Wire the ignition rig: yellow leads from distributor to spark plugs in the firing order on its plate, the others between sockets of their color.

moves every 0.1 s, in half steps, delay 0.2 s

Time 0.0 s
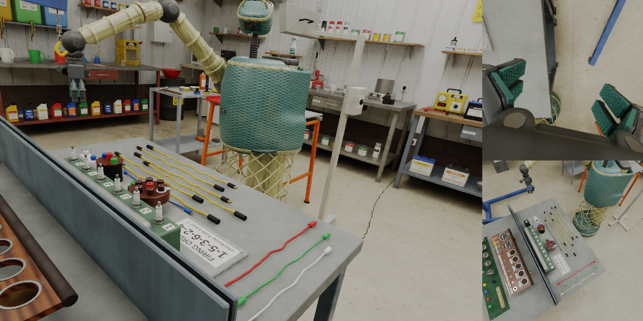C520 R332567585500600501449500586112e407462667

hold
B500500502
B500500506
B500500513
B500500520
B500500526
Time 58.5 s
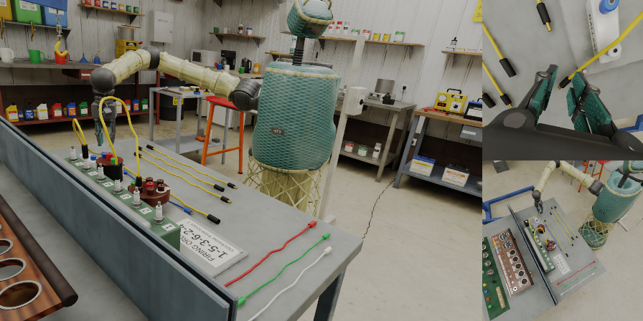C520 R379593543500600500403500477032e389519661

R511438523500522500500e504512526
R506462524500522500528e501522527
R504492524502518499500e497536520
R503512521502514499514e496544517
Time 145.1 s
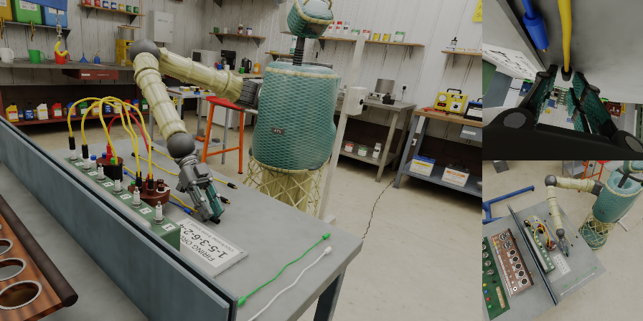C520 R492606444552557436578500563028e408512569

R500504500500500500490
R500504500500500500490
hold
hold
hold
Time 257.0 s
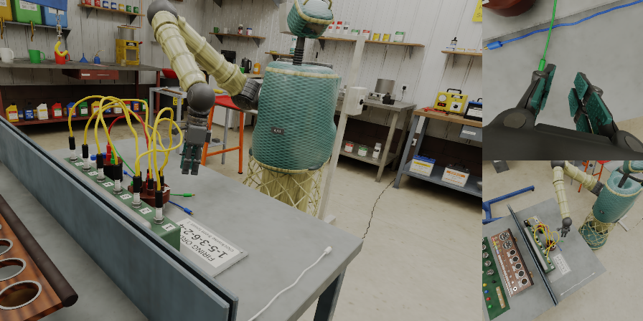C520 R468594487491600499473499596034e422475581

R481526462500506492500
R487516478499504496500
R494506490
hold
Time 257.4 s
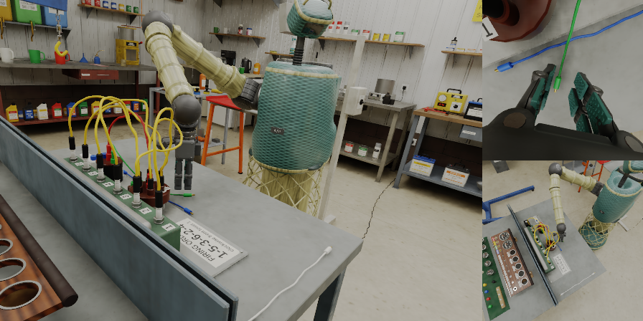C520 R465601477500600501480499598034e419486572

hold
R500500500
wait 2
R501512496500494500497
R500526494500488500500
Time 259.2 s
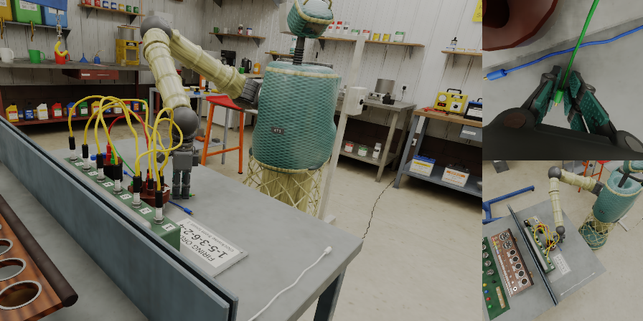C520 R464610475500600500475500597011e419491569

hold
hold
hold
R500500500
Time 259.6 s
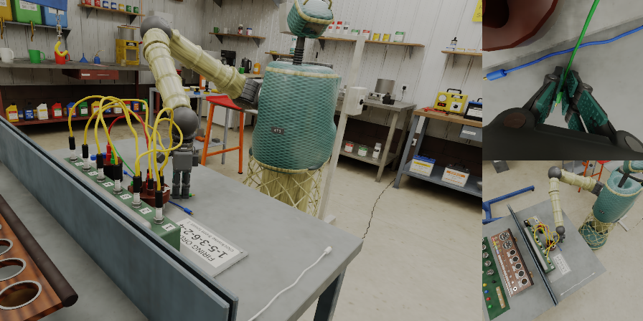C520 R464610475500600500475500597010e419491569

hold
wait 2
R500502500500500500510
R502506500500500500506
R501508502
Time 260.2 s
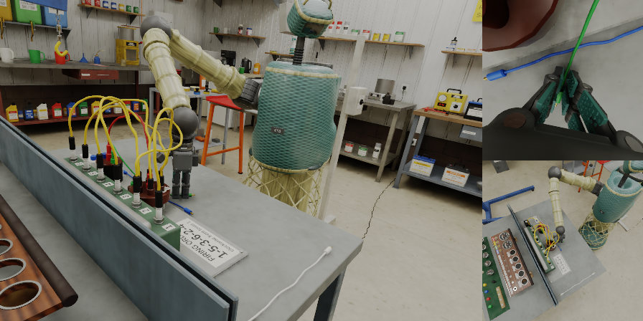C520 R464610475500600500475500597010e419490569

hold
hold
hold
hold
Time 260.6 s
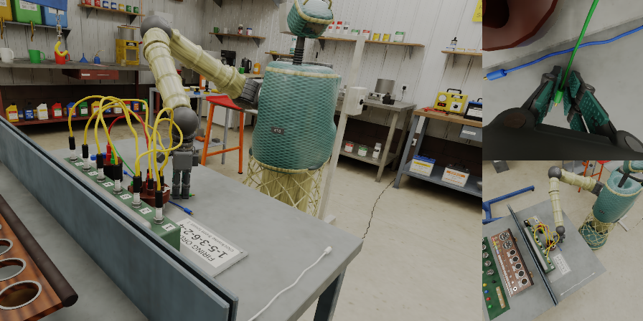C520 R464609475500600500475500597016e419490569

hold
R500512500
hold
R500510500
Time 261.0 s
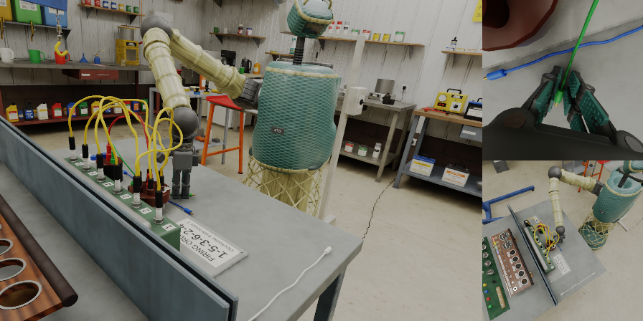C520 R464609475500600500475500597016e419490569

R500508500500500500492
R500506500500500500492
R502506500500500500493
R502506500500500500495
R502506500500500500495
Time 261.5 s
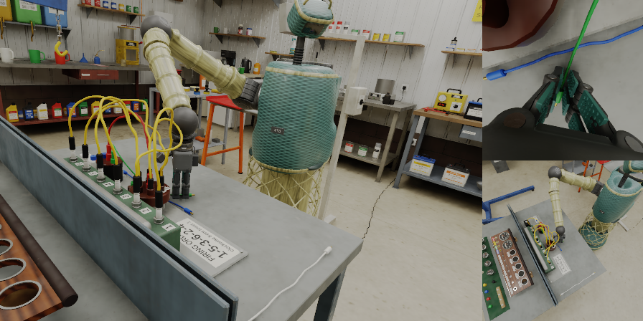C520 R464610475500600500475500597010e419490569

R500506500500500500495
hold
hold
R500492500
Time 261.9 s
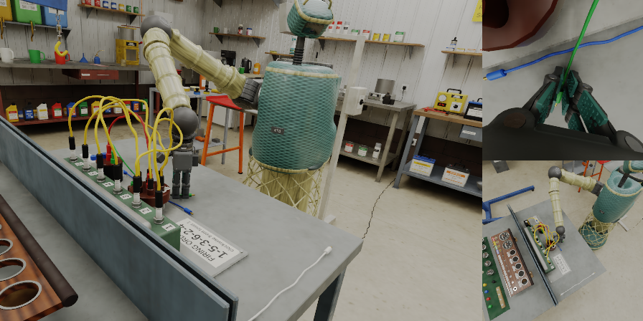C520 R464610475500600500475500597010e419490569

R502480500
R502462500
R502454500e498484516
R500468500
hold
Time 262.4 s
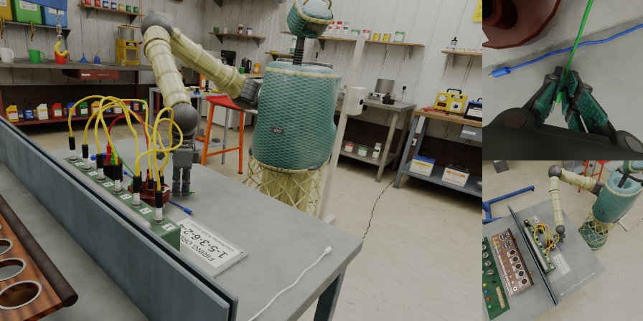C520 R464605475500600500475500597010e419488570

hold
hold
R503484503499498504500
R506470510497496512500
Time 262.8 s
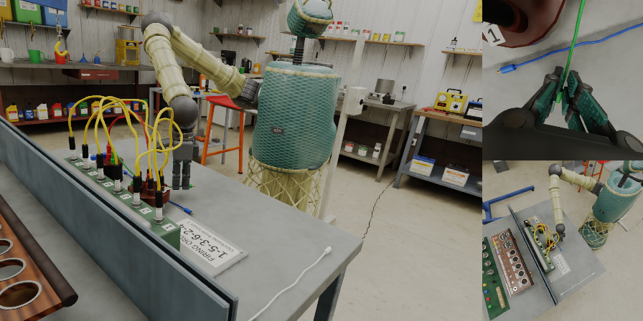C520 R464602475500600500475500597010e419487572

R511452521495492521500
R517440537490488531500e545422524
R519434554485482542500e559404534
R516438568483478551500e576392540
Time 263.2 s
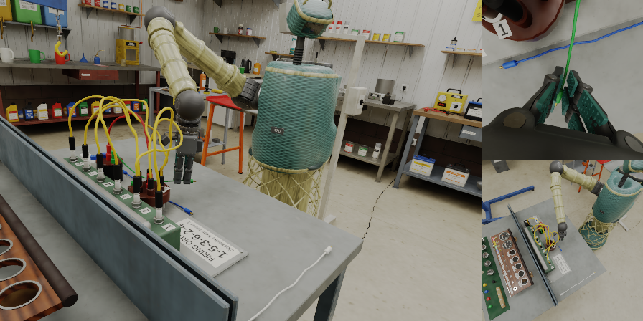C520 R465596478492600498471500596010e423479573

R493442568478478554500e581396546
R464448559475476556500e570412549
R436458539471476557500e553438536
R422472513469476556500e536468513
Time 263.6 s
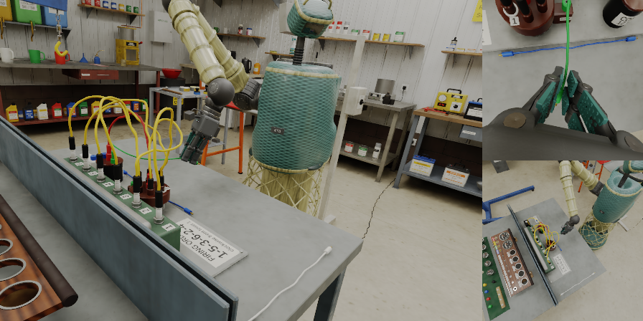C520 R467582491459589480457501590010e438458583

R429490472466476553500e526500470
R442504436464476551500e518528428
R453514416466480543500
R457520411470482536500
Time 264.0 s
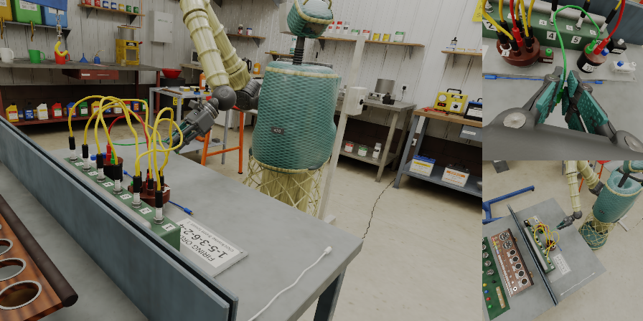C520 R452576494435559453441499581010e446450585

R455520418477486527500
R452520430483490516500
R453516443489494510500
R456512454494496507500
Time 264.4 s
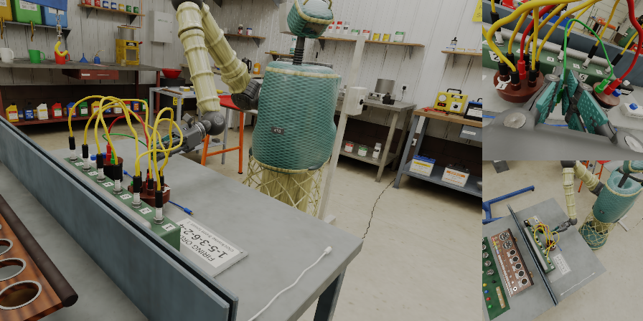C520 R442579476431529434431498572010e447460568

R467510467497498505500
R480508480
R490504489
hold
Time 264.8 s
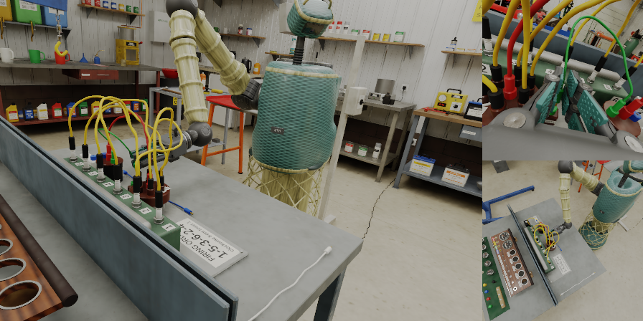C520 R433582466432521430428498570010e443467563

R500500500498500500500
hold
hold
R503502503492500508500
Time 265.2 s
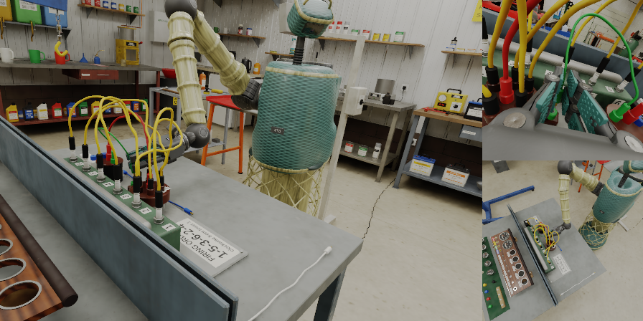C520 R432582464432521430428499570010e443468563

R507506506483500516500
R508510508480500520500
R508510508480500520500
R507514506488500514500
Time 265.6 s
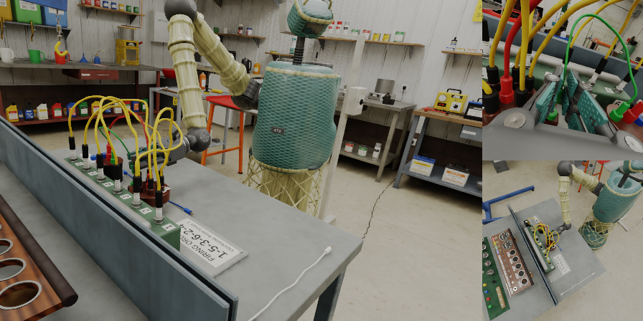C520 R433583465431513429428499570010e443471559

R504520501
R500522500
R500522500
R500512500
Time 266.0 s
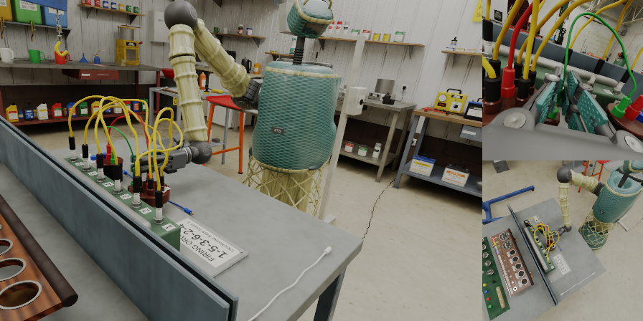C520 R434586466430500428428498570010e445477552

hold
hold
R502510500
R502516500
R500520500
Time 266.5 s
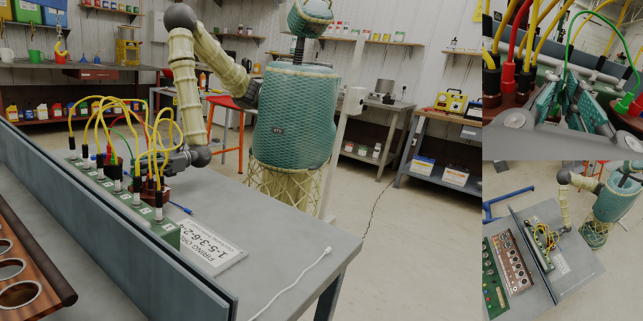C520 R434588466430499428428498570010e445480550

R500522502
R500524502505500495500
R500516500
R500518500
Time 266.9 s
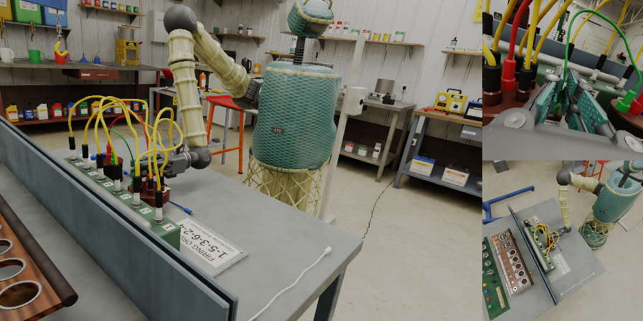C520 R434589466430498428428498570010e445481549

R502520500
R502520500
R501524502
R500524502505500495500
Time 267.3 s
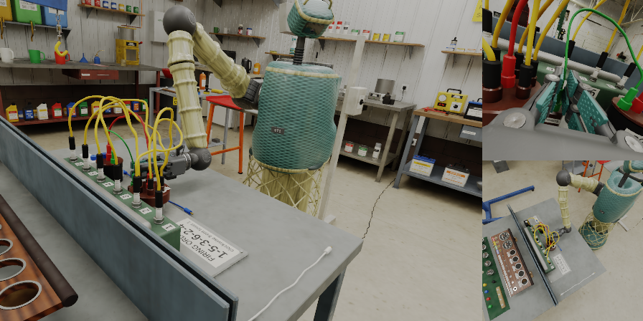C520 R434590466430498429429498570010e444482548

hold
hold
R500512500
R500502500
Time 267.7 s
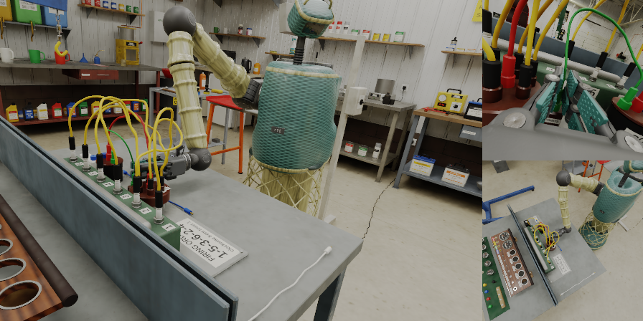C520 R434590466430498429429499570010e444482548

R500500500
hold
R501500502
hold
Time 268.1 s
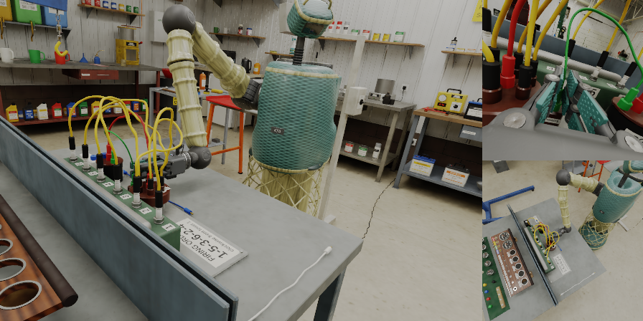C520 R433590466430501429429499570010e444481550

hold
R501498502
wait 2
R501498502500500500510
R501498502500500500508
hold
R502498500
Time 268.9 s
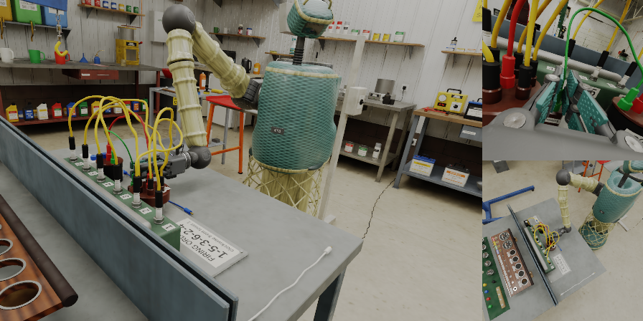C520 R433590466430501429429499570010e444481550

hold
hold
hold
R505498505
R514494512
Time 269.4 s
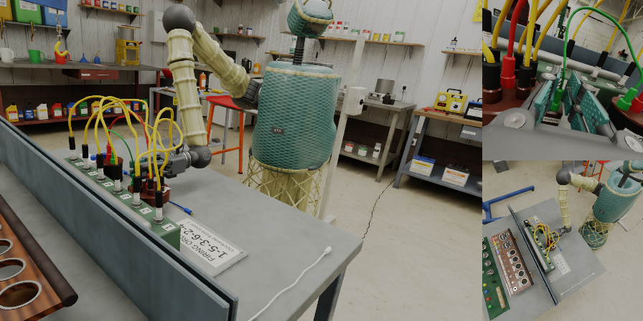C520 R434590466430501429429499570018e444480550

R523488522
R531484533500500500503
R541480541
R549474550502500500504
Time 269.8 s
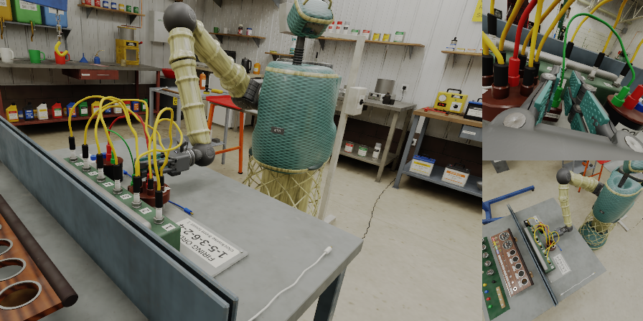C520 R437588470430501429428499570018e445479551

R550474556505500497500
R545474557508500494500
R528482553517500484500
R510490548527500476504
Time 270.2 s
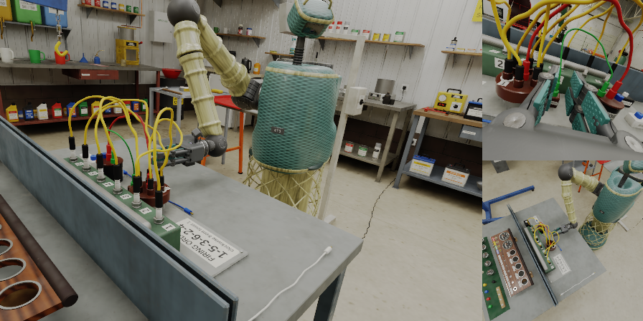C520 R447583481430504428428498570022e447473554

R494496546538498466500
R485502544545498460500
R481506543548498459500e468442632
R479506540550498457503
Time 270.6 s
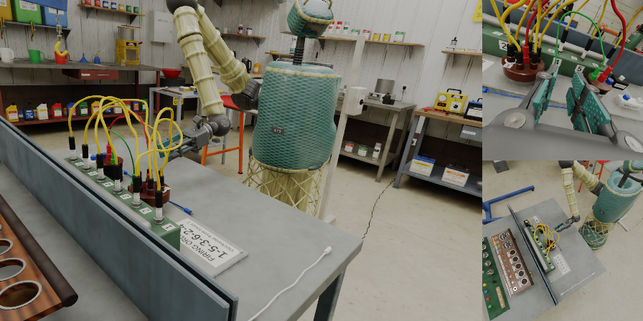C520 R449581491435534432427497569026e442461572

R483504535547498460500
R485502533542498465500
R484502529539498469500
R483502527537496470500
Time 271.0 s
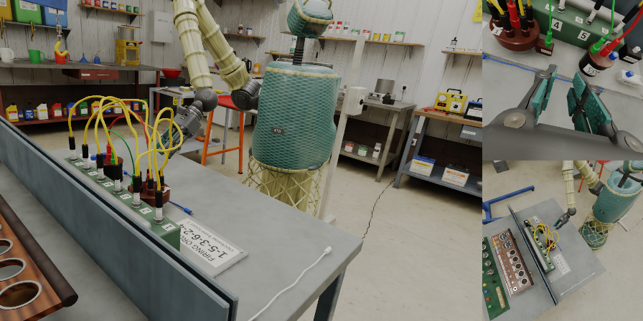C520 R445583500451572450425495566029e438450597

R483502527534494473500e485500533
R479506528533484477503e440530542
R473510526532472481500e413554550
R467510525528460487500e406566552
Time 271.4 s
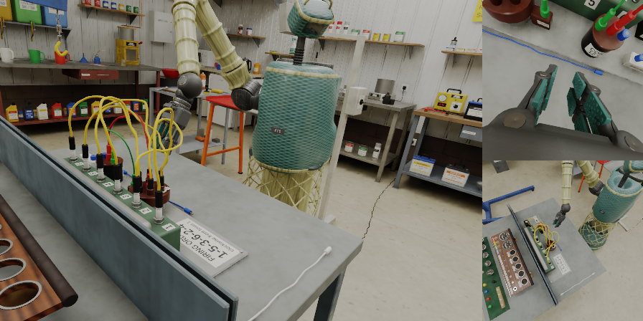C520 R441583506470591470421494561029e441445606

R463510524523448491500e410570551
R462512521520442495500e420568546
R460514521519440499500e434566539
R461512517516438500500e446558532
